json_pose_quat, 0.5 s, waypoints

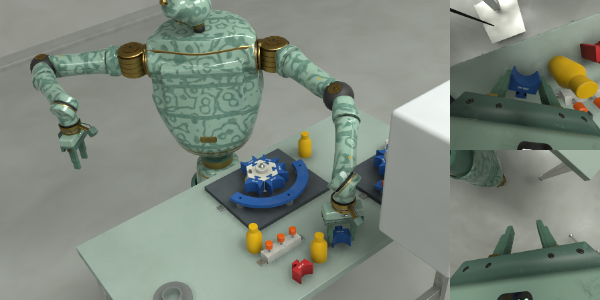R 335 -404 148, 0 0 -100, 99 -12 0, 47. L 580 429 31, 2 0 -100, 15 -99 1, 54. Base. Camera 1765 278 1244, -80 -11 -59, -7 99 -8
{"right": {"position": [0.335, -0.404, 0.148], "rotation": [0.002, 0.747, 0.664, 0.000], "gripper": 0.047}, "left": {"position": [0.580, 0.429, 0.031], "rotation": [0.003, 0.997, 0.075, 0.008], "gripper": 0.054}, "base": [0.000, 0.000, 0.000]}

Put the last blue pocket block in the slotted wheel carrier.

{"right": {"position": [0.334, -0.404, 0.149]}, "left": {"position": [0.494, 0.335, 0.138], "rotation": [0.001, 0.987, -0.160, 0.002], "gripper": 0.044}}
